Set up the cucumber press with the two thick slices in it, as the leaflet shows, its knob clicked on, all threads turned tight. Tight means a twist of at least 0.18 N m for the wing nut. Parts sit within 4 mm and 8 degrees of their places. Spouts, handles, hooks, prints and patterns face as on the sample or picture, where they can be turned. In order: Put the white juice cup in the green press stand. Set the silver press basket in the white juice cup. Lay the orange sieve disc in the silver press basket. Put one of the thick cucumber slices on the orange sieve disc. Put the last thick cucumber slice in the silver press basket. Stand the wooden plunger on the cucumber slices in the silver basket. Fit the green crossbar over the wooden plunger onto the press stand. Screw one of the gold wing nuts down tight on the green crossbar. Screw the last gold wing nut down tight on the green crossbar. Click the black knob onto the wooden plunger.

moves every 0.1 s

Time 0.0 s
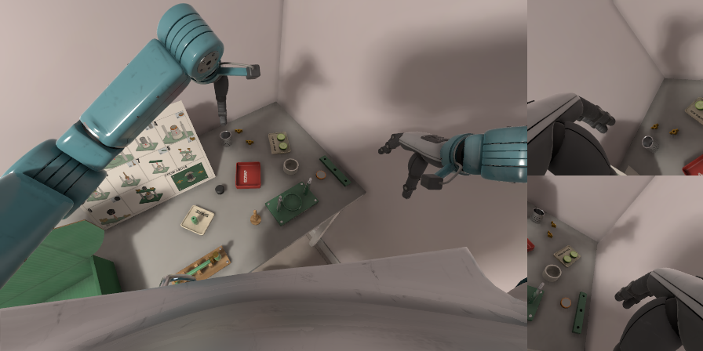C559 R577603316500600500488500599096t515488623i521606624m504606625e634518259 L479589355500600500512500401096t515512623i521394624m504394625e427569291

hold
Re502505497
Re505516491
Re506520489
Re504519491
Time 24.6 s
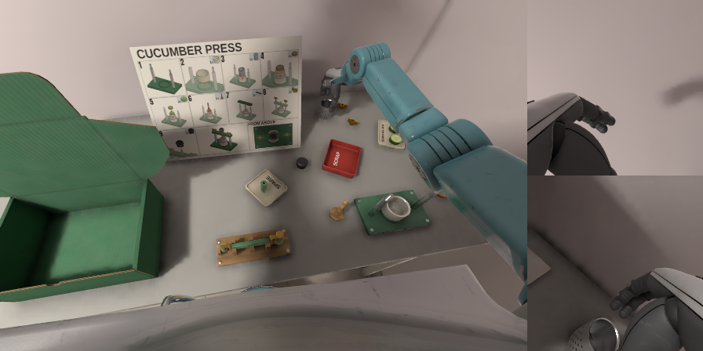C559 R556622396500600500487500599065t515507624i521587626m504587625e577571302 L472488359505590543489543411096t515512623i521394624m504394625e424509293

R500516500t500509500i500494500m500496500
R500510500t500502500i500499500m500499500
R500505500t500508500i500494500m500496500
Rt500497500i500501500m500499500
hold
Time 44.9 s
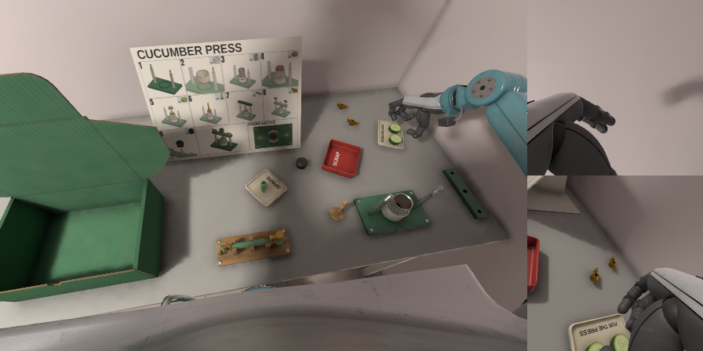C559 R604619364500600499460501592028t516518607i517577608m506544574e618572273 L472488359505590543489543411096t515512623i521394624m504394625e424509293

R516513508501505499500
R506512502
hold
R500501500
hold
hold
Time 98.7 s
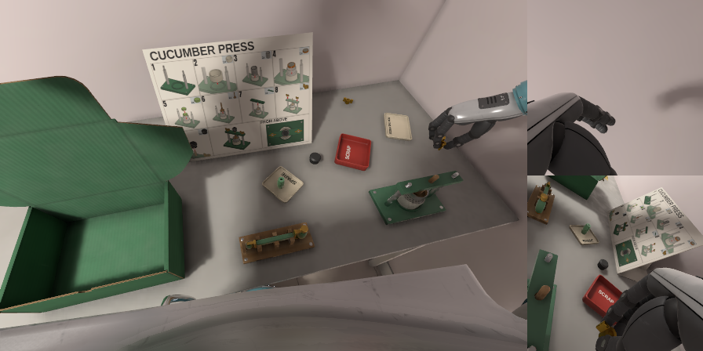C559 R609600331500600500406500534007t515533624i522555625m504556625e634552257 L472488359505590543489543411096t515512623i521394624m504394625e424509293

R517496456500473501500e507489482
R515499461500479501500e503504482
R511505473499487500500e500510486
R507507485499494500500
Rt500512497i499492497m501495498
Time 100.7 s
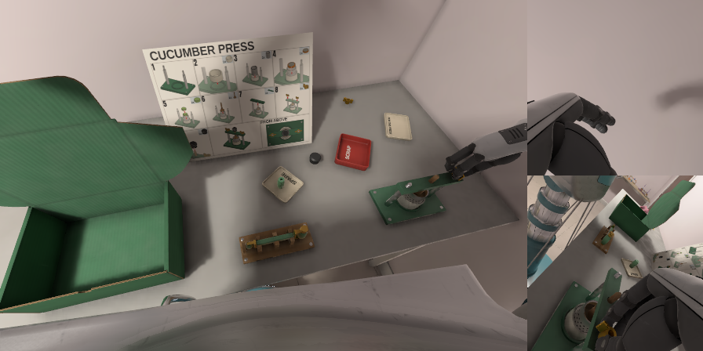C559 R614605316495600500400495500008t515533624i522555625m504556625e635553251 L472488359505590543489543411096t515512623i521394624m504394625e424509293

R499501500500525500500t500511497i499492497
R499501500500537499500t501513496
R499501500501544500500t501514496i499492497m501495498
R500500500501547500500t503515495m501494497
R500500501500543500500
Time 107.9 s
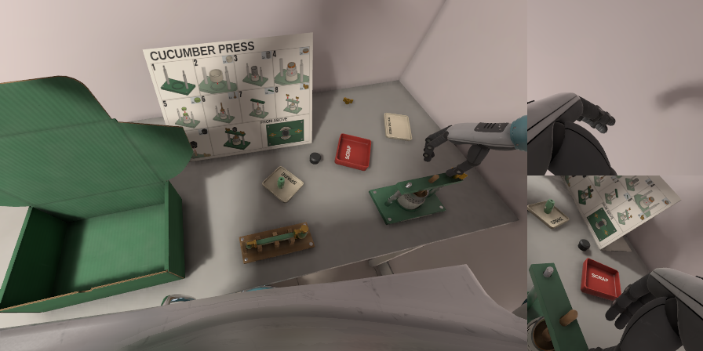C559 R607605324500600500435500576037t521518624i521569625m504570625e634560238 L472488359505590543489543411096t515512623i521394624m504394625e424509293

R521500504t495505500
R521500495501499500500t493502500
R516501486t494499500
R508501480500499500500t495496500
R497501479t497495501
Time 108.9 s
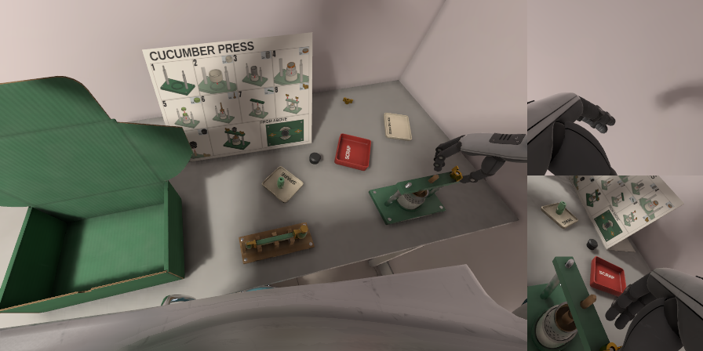C559 R610606317501600500432500574038t509517624i521569625m504570625e631564230 L472488359505590543489543411096t515512623i521394624m504394625e424509293

R504501499t508504500
R511502497t509505500
R511502497500500500500t508505500
R508502498t502503500
R505501499t498503500
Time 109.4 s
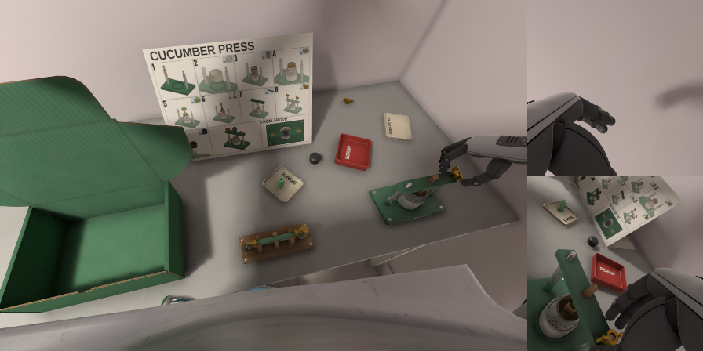C559 R613606316500600500432500574034t518521624i521569625m504570625e631565230 L472488359505590543489543411096t515512623i521394624m504394625e424509293

R502500500
Rt498502500
Rt499501500
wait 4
R500499501
hold
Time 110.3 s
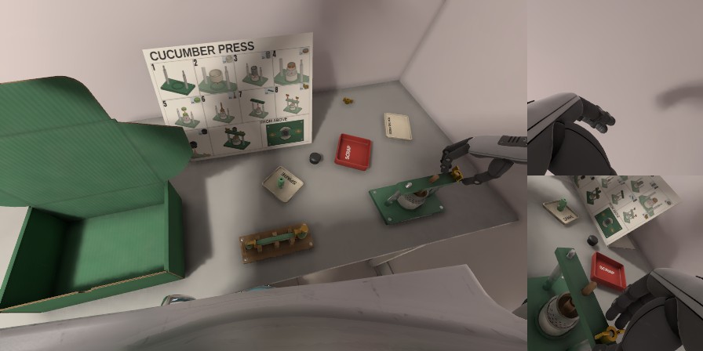C559 R614606316500600500432500574031t515524624i521570625m504570625e631565230 L472488359505590543489543411096t515512623i521394624m504394625e424509293

R500500500
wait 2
R500500500500491500500
R500500499500482500500
R500500500500477500500
R500500500499476500500e507485519
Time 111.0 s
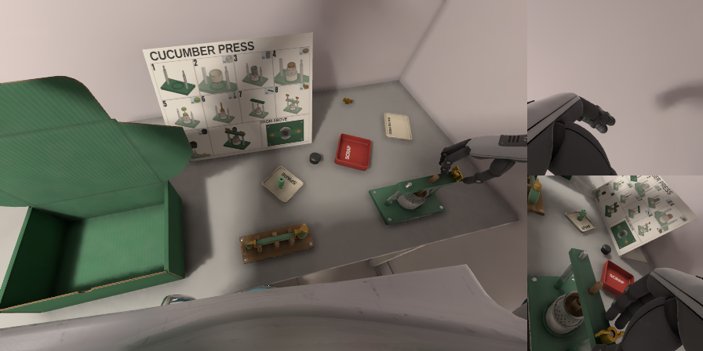C559 R614606316500600500418500558031t515524624i521570625m504570625e632563234 L472488359505590543489543411096t515512623i521394624m504394625e424509293

R500500499499478500500
R501500499500482500500
R501499500500489500500
hold
R500500500
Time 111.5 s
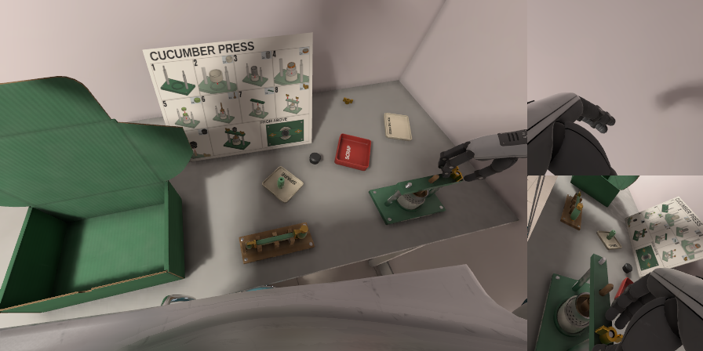C559 R614606316500600500406500534031t515524624i521570625m504570625e634558241 L472488359505590543489543411096t515512623i521394624m504394625e424509293

hold
hold
Rt500504500i500496500m500495500
hold
Rt500504500i500496500m500495500
Rt500504500i500496500m500495500
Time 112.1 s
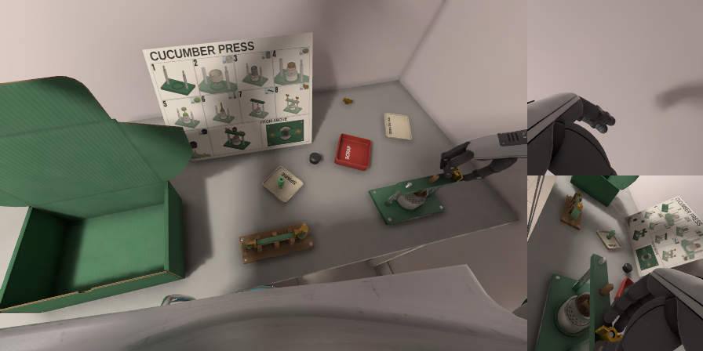C559 R614606316500600500406500534022t516528624i521565625m504565625e634558241 L472488359505590543489543411096t515512623i521394624m504394625e424509293

Rt499504500i500496500m500495500
Rt499504500i500496500m500495500
Rt500504500i500496500m500495500
Rt500504500i500496500m500495500
Rt500504500i500495500m500499500
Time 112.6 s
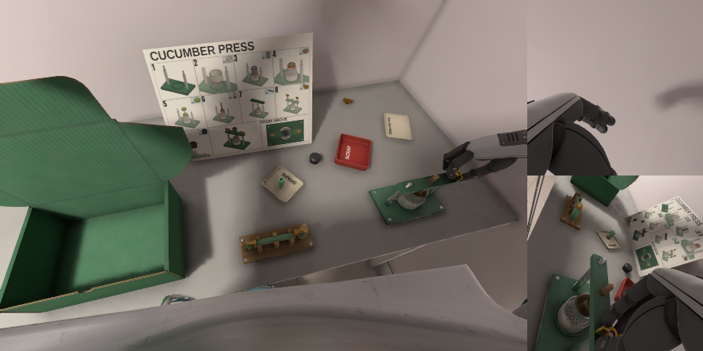C559 R614606316500600500406500534011t515533624i521559625m504558626e634558241 L472488359505590543489543411096t515512623i521394624m504394625e424509293

Rt500499500i500495500
Ri500495500
Rt500502500i500499500m501498499
Rt502519494i499489495m501492497
Rt504532486i499481490m501488494
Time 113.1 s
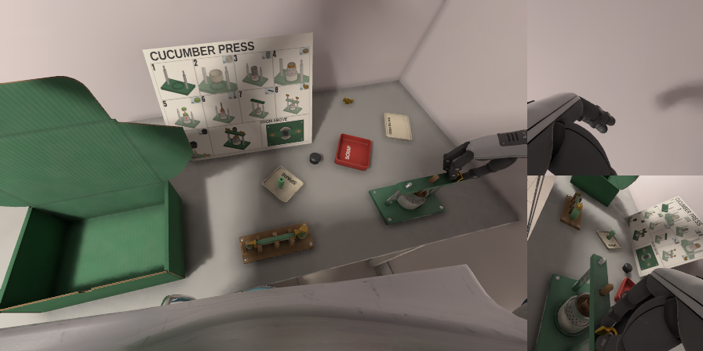C559 R614606316500600500406500534007t515534624i521555625m504558626e634558241 L472488359505590543489543411096t515512623i521394624m504394625e424509293

R500500500500503500500t504533485i499480490m501488494
R500500501500509500500t504533484i500479490m501487494
R501500502501516500500t503535481i503476488m500485493
R500499502500523500500t502537478i500475485m500484491
R500499501500527500500t501538477i498477487m501483491
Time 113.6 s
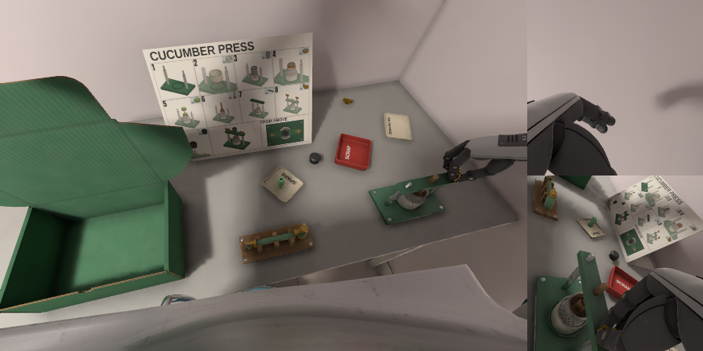C559 R614606315500600499418501557000t519539623i521552624m503557625e633561235 L472488359505590543489543411096t515512623i521394624m504394625e424509293

R500499502500528500500t500538477e495508479
R500499502500527500500m501483491
R500499501500527500500t499536479i498479488m500483491
R500499501500528500500
R500499502500528500500t500538477i498478487m500482490
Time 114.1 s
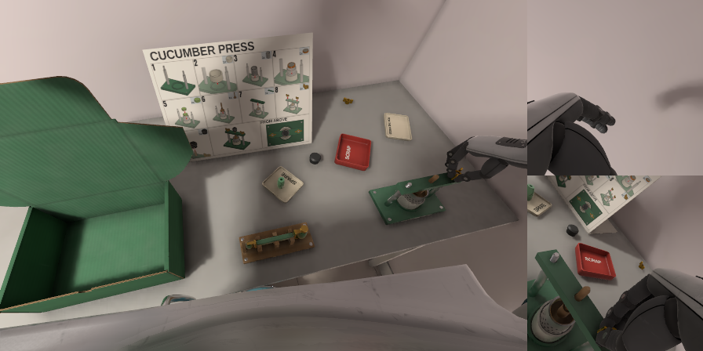C559 R613606316500600499456501590001t518539623i521551623m506559626e630566226 L472488359505590543489543411096t515512623i521394624m504394625e424509293

R500499502500527500500i498479488
R500499502500527500500i498480488m497480489
R501500502500528500500
R502500502500528500500t505540476i499483490m495479489
R502500502500528500500t508540476i499485491m496478488
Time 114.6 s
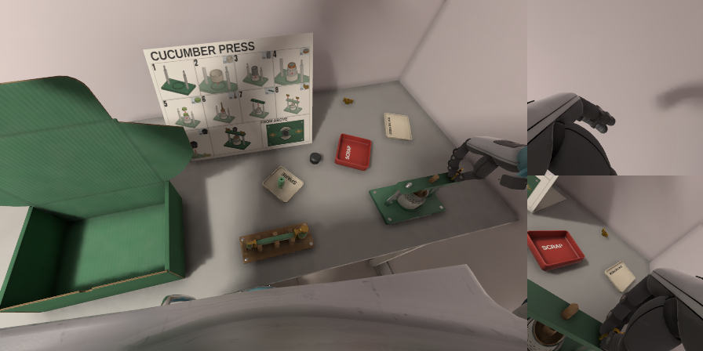C559 R613606316499600500504500600001t511537623i520546621m504561626e627570222 L472488359505590543489543411096t515512623i521394624m504394625e424509293

R504500503500528500500i499487493
R504500502500528500500
R504500502499528499500
R504500502499524499500t511540476i499489494e501504515
R504499501499518500500i499491495
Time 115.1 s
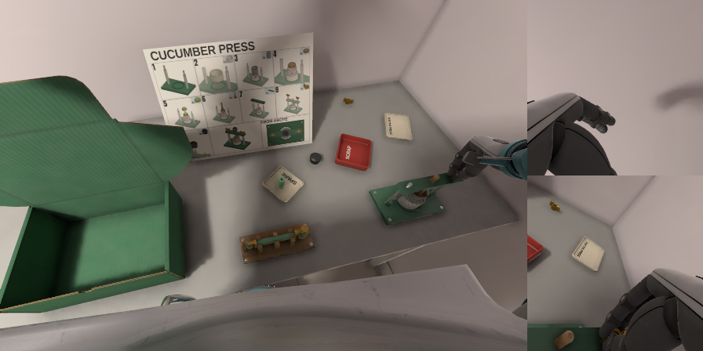C559 R613606317499600500547500588000t508537623i520543621m504561626e625575227 L472488359505590543489543411096t515512623i521394624m504394625e424509293

R504499500499513500500t514541475i499493496m501476487
R505500500499511499500
R504500500499510499500t515541475i499495497
R504500500499511500500t516541475i498500500m500475486
R504500500499511500500
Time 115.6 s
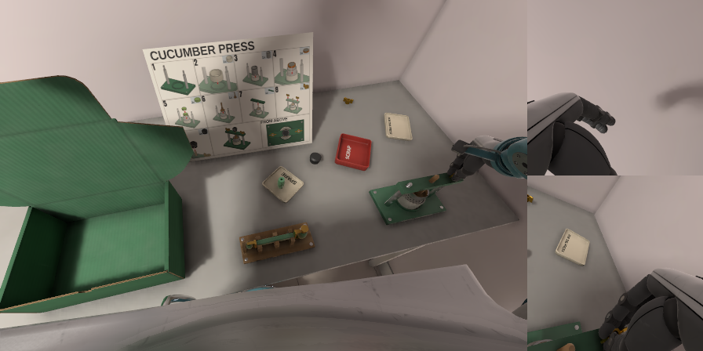C559 R613606317499600501561500579000t507538623i520543620m505562626e625576231 L472488359505590543489543411096t515512623i521394624m504394625e424509293

R504500500499511500500t517541475i499496498
R501500500500498500500t518541475i499495497m501476488
R501500499t519541474m501477488
Ri500495497m502474486
hold
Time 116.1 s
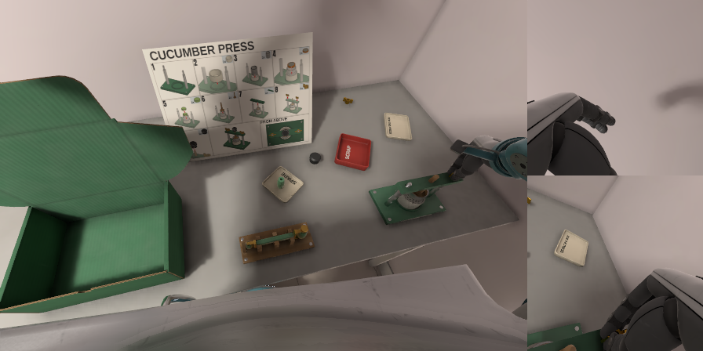C559 R612606317499600502561499579000t508538623i519544621m505562626e624577231 L472488359505590543489543411096t515512623i521394624m504394625e424509293

Rt519541474m500473484
R502500500499502500500
R502500500499508500500
R502500501499514500500t520542474i501495498
R502500501499521500500t521542473m501474485
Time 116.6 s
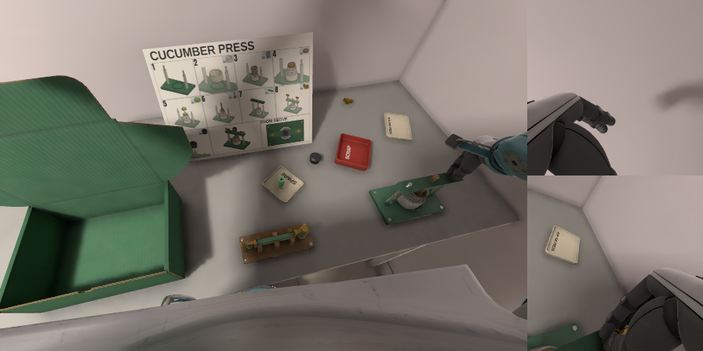C559 R612606317499600502571499571000t507538622i521543620m505562626e624578233 L472488359505590543489543411096t515512623i521394624m504394625e424509293

R502500502499524500500i500497499m501476487
R502500501499518500500i499499499m500475486
R500500500500496500500
Rt524542472m501475486
Rm501472483
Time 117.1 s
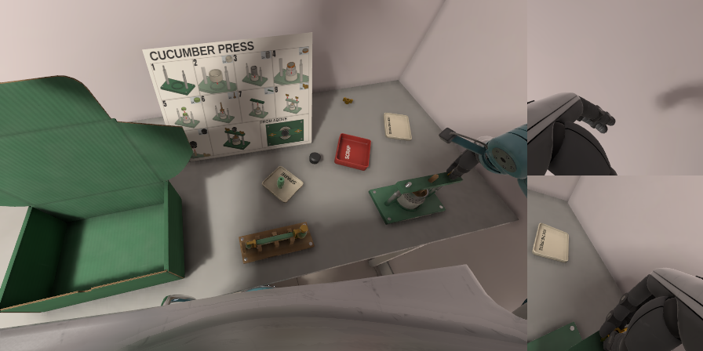C559 R612606318499600503576499565000t509539622i520545621m505563626e623579236 L472488359505590543489544411096t515512623i521394624m504394625e424509293

hold
Rt522541473m501473485
Rt518534482i500498499m501480491
Rt507512497i500499500m500493498
R501499501t500499500i500501500m499500500
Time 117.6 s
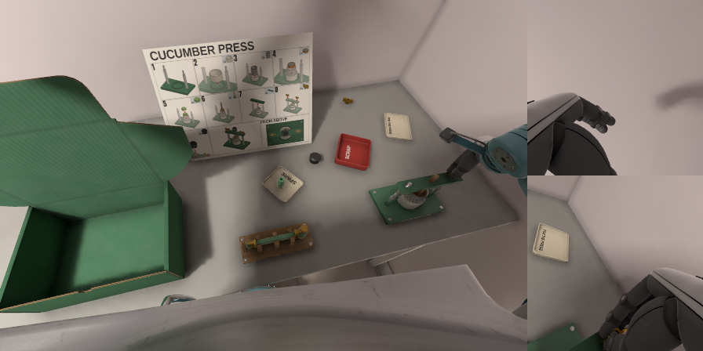C559 R612606318499600503576499565001t507537623i520544621m504563627e623579236 L472488359505590543489543411096t515512623i521394624m504394625e424509293

R500499501t500499500i500502500m499501500
R500498500499501500500t501499499i500503500m500502499
R500493500t502500499i500503500m500502499
R501489502t503495500i500508502m500505500
R506485513499499500500t507488501i501517503m500510499
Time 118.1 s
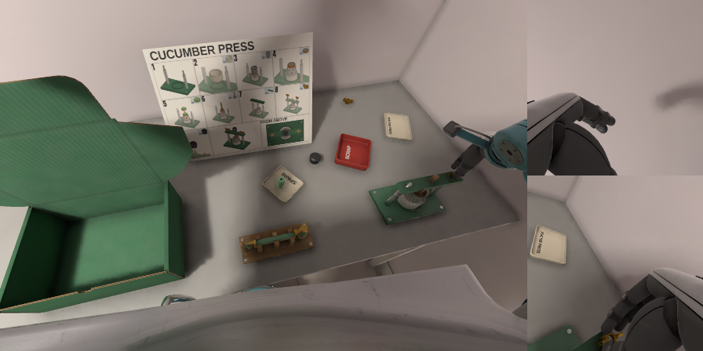C559 R613603319499600502577499564013t508531623i520551622m504568626e623578238 L472488359505590543489543411096t515512623i521394624m504394625e424509293

R511484525499498500500t509486501i501518503
R515490535498496500500t507491501i501514502m500503499
R516499538498495499500t502498501i500508502m500497500
R514503532499496499500t500502501i500504501
R509503522500497500500
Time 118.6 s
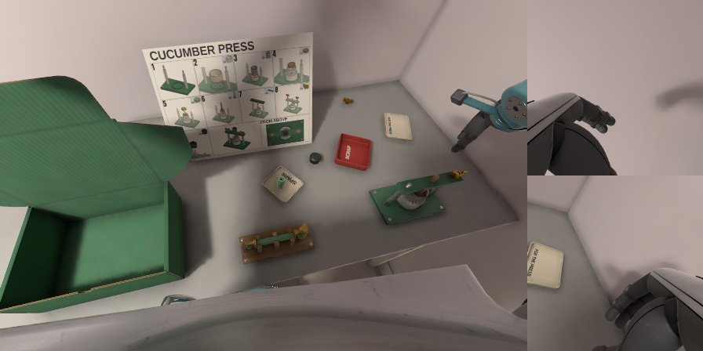C559 R620600335500600499572501569033t515522624i521569625m504571625e626573251 L472488359505590543489543411096t515512623i521394624m504394625e424509293

R504502510
R501501503
hold
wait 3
B500499504
B500497516
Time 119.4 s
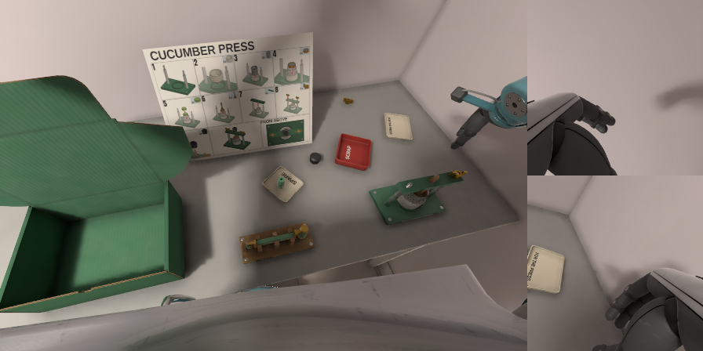C559 R621600337500600500572501570032t515523625i521570625m504571625e626573253 L472488359505590543489543411096t515512623i521394624m504394625e424509293

B500494532
B499491547
B499489557
B500487564
B500487565
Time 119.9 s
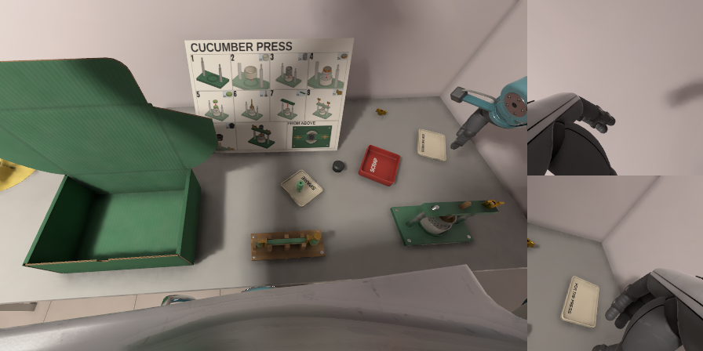C559 R621600337500600499572501570032t515523625i521570625m504571625e625573256 L472488359505590543489544411096t515512623i521394624m504394625e423509291

B500488562
B500490554
B499492542
R500500500500500500500 B499495527
hold
